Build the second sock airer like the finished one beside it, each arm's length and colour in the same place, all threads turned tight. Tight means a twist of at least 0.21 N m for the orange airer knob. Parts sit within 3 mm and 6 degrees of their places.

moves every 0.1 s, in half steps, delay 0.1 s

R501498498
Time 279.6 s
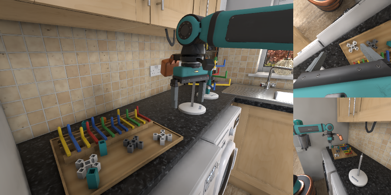C518 R533544366500600500411500454110

E504510
E515535
E528565
E536584
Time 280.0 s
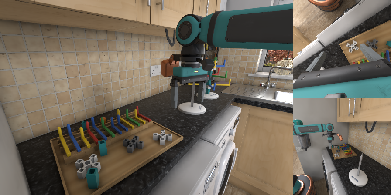C518 R533544366500600500411500454110

E535581
E524556
hold
hold
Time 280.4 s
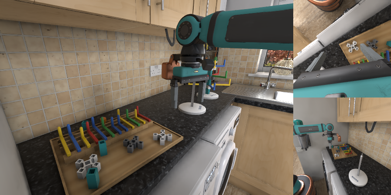C518 R533544366500600500411500454110

hold
hold
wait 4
R500498496 B501499500
B501498500
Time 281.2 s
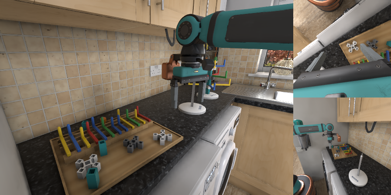C518 R533544366500600500411500454110

R497498492 B502497500
R497496489 B502496500
R496496487 B503495500
R494498486 B503495500
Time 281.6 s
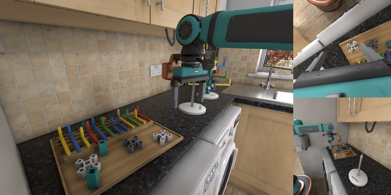C518 R533544366500600500411500454110

R492498485 B503494500
R490498481 B504493500
R491498479 B504492500
R489498478 B505492500
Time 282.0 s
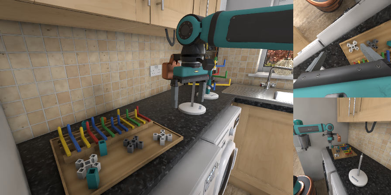C518 R533544366500600500411500454110

R488498476 B505491500
R486498475 B506490500
R485498472 B506490500
R485498472 B506489500
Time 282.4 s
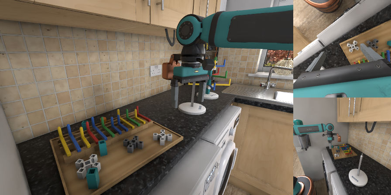C518 R533544367500600500411500454110

R484498469 B507488500
R483496468 B507488500
R481496467 B507488500
R480496465 B507487500
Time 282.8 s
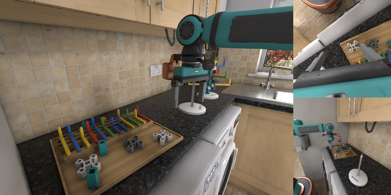C518 R533544367500600500411500454110

R481498463 B508486500
R481498463 B508486500
R479498462 B508485500
R477498461 B509485500
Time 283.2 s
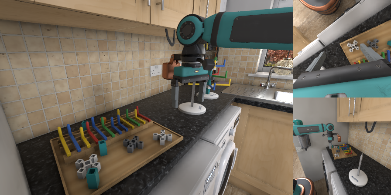C518 R533544367500600500411500454110

R477498461 B509485500
R476498460 B509485500
R477498458 B509484500
R477498458 B509484500
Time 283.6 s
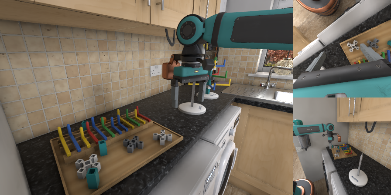C518 R533544367500600500411500454110

R477498458 B509484500
R477498458 B509484500
R477498458 B509484500
R477498458 B509484500
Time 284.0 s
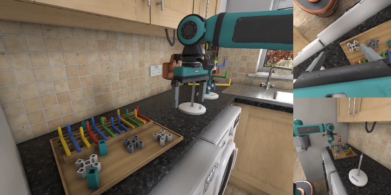C518 R534544367500600500411500454110

R477498458 B509484500
R477496458 B509484500
R477496458 B509485500
R477496458 B509485500
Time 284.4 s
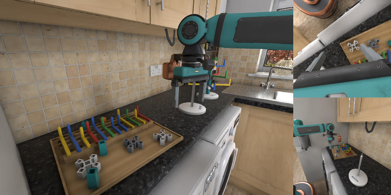C518 R534544367500600500411500454110

R477498458 B509485500
R478498459 B509485500
R478498459 B508485500
R479498462 B508485500
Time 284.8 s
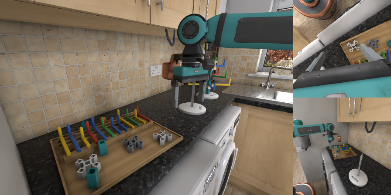C518 R533544367500600500411500454110

R479498462 B508486500
R480498465 B508487500
R480498465 B507487500
R482498466 B507487500
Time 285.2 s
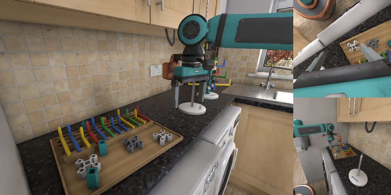C518 R533544367500600500411500454110

R484496467 B507488500
R484498469 B507489500
R483498471 B506489500
R487498473 B506490500
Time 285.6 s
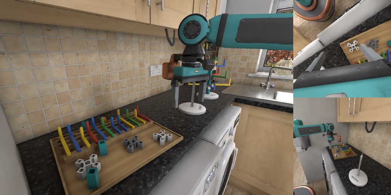C518 R533544367500600500411500454110

R486496475 B505491500
R488498476 B505491500
R489498478 B505492500
R491498479 B504492500
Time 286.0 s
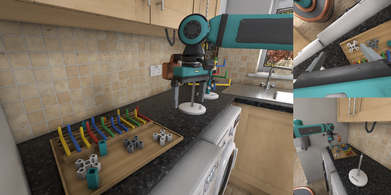C518 R533544367500600500411500454110

R491498482 B504494500
R493496483 B503494500
R494496486 B503495500
R495496488 B502496500
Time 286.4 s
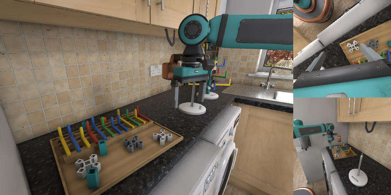C518 R533544367500600500411500454110

R497496489 B502497500
R497498492 B502497500
R499498493
hold
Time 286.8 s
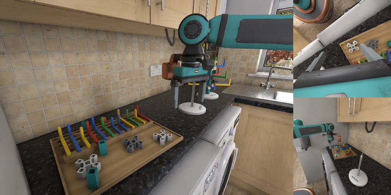C518 R533544367500600500411500454110

hold
R489500499504500502500
R474502498507500504500
R438506493514500507500
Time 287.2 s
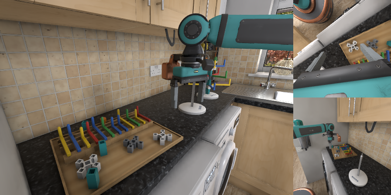C518 R532544366500600501411500454110

R404510489520500510479
R368516485527500514500
R343520481532500517460
R326520479536500521474
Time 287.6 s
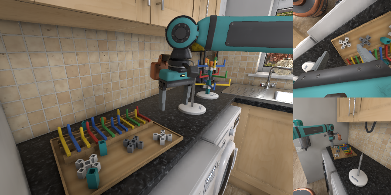C518 R517546365495599511411501454078

R321522477538500522471
R319524476538500522500
R319528476538500522500
R322536478538500522500
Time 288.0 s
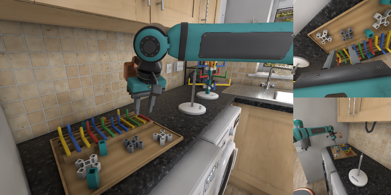C518 R489550362485594531411501454039

R331542478536500521500
R354554479533500519500
R381566482528500516500
R420574486520500513500
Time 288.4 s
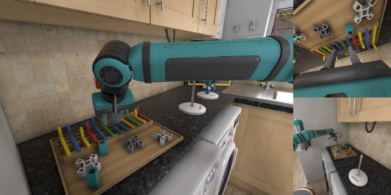C518 R463557358476585548411501455039

R454576492
R480562495
R495546497
R501526498
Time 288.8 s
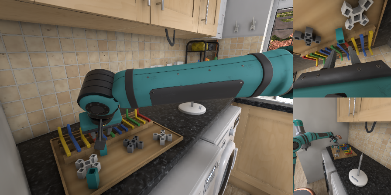C518 R455569357473580553411500455039

hold
hold
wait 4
R504494500
R504492500
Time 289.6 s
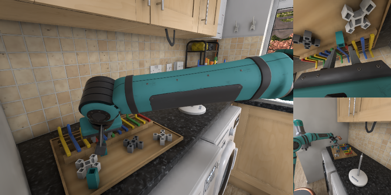C518 R455571357473580553411500455039

hold
hold
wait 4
R503506499500502500500
R501518498502504501500
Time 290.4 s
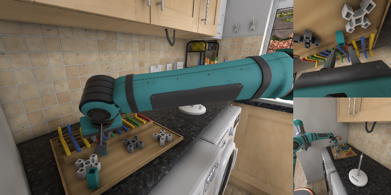C518 R455571357473580553411500455039

R500530500
R500538500
R502536501
R503532499
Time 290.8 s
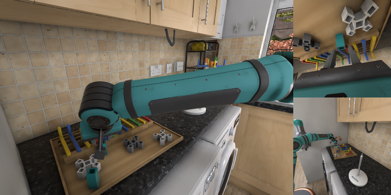C518 R455575357473580554410500456039

R503520499
hold
hold
R503498499500500500461
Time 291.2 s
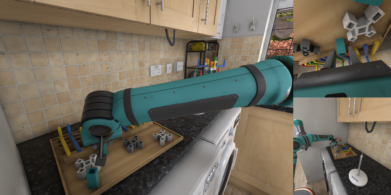C518 R455579357473580554410500456039

hold
hold
hold
hold
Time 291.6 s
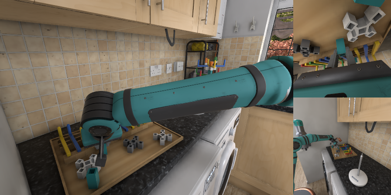C518 R455580357474580554410500456023

hold
R503486499
R506472501
R516448508498498499500
R530428521498496499500
R555414542496490498500
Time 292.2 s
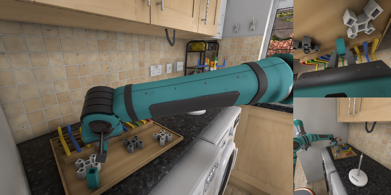C518 R456576358474580554410500456023

R578408563496486498500
R598412581496484498500
R610414596498482499500
R614420599500482500500
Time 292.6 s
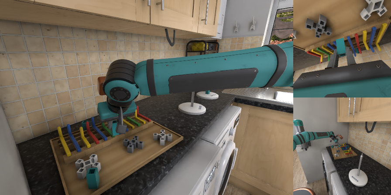C518 R467562368471581550414500449023

R616424602500480500500
R616424605502480501500
R617426606502480501500
R616428606502480501500
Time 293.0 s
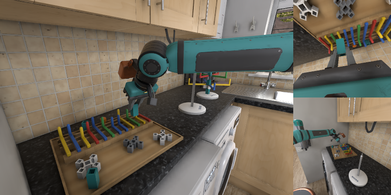C518 R485551384465581547420500440023

R618428605502482501500
R618430605502482501500
R618430605502482501500
R618430605501480501500
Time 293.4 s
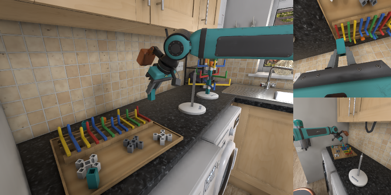C518 R502540400460581543426500432023

R619430607501480501500
R618430606501480501500
R617430606503480500500
R618430607503480500500
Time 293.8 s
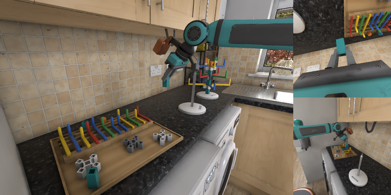C518 R520530417455581538434499425023

R619430606503480500500
R621432606501482502500
R619434608501482502500
R619436607501482502500
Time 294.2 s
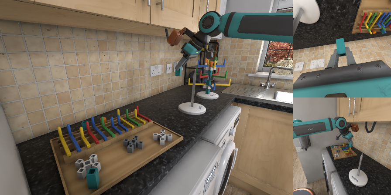C518 R538520434451580534443500418023

R617438604503480501500
R611444598503482501500
R602452590503482501500
R588468577500486500500
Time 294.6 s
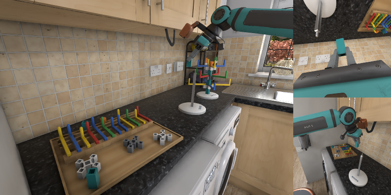C518 R556511450447580529452500413023

R573486563500488500500
R551512543500492500500
R531532527
R517538512
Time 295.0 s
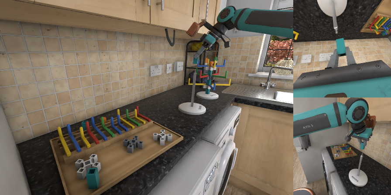C518 R566509460445579526457500410023

R508534503
hold
hold
R501502497
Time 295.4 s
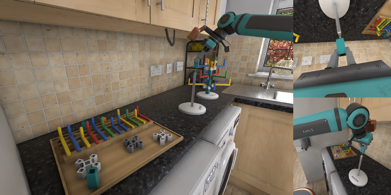C518 R568514461445579526458500409023

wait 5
R501498497
R498498496
hold
hold
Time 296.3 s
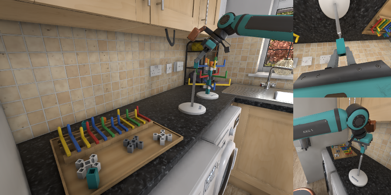C518 R568515461445579526458500409023

R501498497
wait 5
R500508500500498500500
R500520500
R500536500
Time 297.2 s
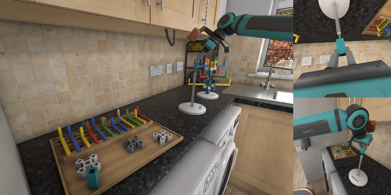C518 R568515461445579525458500409023

R501548497
R501558497
R501566497
R501570497
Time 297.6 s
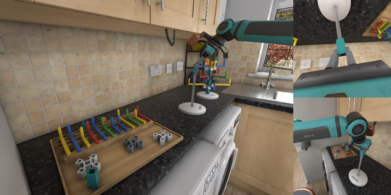C518 R567523461445579525458500409023

R501570497
R501556497
R501540497
R503522497
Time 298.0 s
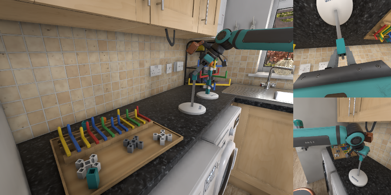C518 R567534461445579525458500409023

hold
hold
hold
hold
R502500499503500507509
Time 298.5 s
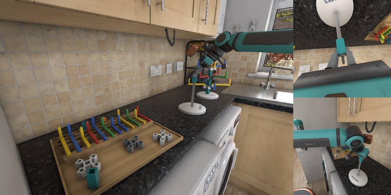C518 R567536461445579525458500409023

R502504499508500518500
R499512498516500535500
R499520498522500547509
R499528498525500555500
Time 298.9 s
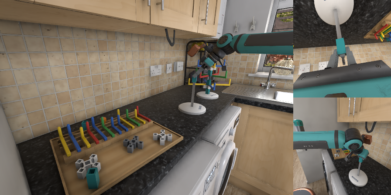C518 R567537461439574528459500409024

R499532498526500556500
R500542500524500553500
R500552500521502547500
R500566500515502533500
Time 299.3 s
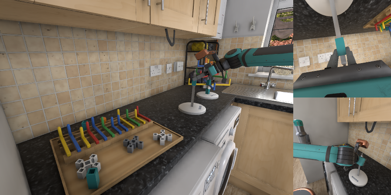C518 R567541461421549536459500409024

R502578499509502520500
R502586499
R502590499
R501592497
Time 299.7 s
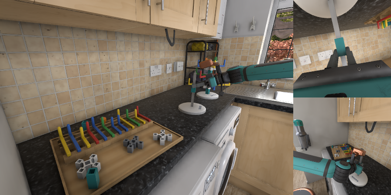C518 R567553461415534539458500409024

R501590497
R501588497
R501578497
R501562497
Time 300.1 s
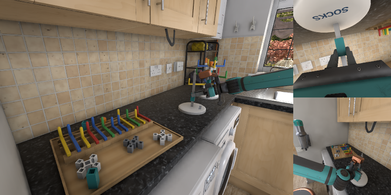C518 R567567461414534539458500409024

R501544497
hold
hold
hold
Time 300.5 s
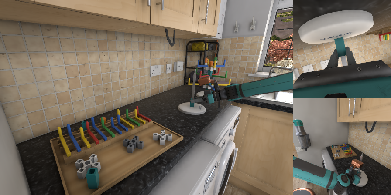C518 R567576461414534539458500409024

hold
R499502498499500498515
hold
hold
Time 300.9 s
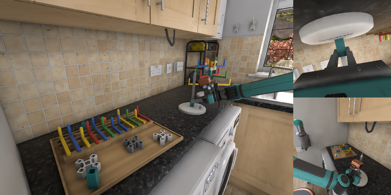C518 R567576461415534539458500409034

hold
R504496498
R511492495
R523488487
R539480475
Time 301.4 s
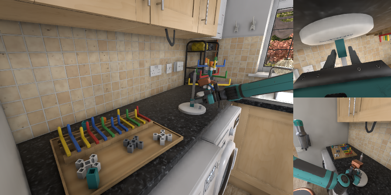C518 R567576461415535539458500409039

R548474460
R539468440497498495500
R518468419496494491510
R483468396494492483500
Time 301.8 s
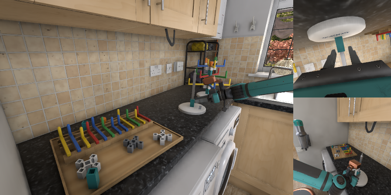C518 R573573456415535539458500409039

R452470379493488479520
R423470368492488477500
R407474365490486476513
R396476367490486476500
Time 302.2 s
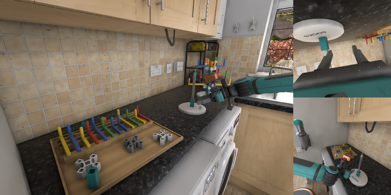C518 R568569439417544533463501407062

R391478370491484476512
R388480370491484476500
R385482372492484475508
R385484373492484475500
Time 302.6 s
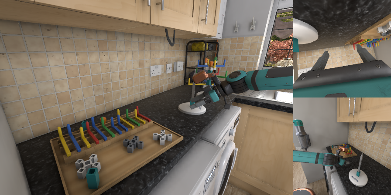C518 R551566420421557525470500405088

R384486373493484475500
R383492374493484475500
R382496375494484475500
R387504380494486475500
